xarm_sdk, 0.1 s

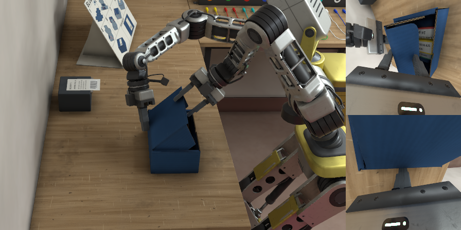R 505 -25 77, -16 41 -90, -33 83 44, 0. L 387 -26 159, 71 3 -71, -66 39 -64, 52. Base. Camera 595 1378 1093, -10 -82 -57, -99 9 5
right.set_servo_cartesian([504.7, -25.3, 77.4, 153.6, 0.3, -158.3])
right.set_gripper_position(0)
left.set_servo_cartesian([387.3, -25.9, 158.7, -137.7, 17.1, -105.8])
left.set_gripper_position(401)
base.move(0.0, 0.0, 0.0)

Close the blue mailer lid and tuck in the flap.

right.set_servo_cartesian([504.7, -25.2, 77.3, 153.6, 0.3, -158.3])
left.set_servo_cartesian([389.3, -28.4, 147.8, -138.2, 17.2, -105.9])
left.set_gripper_position(396)
base.move(0.1, 0.0, 0.0)
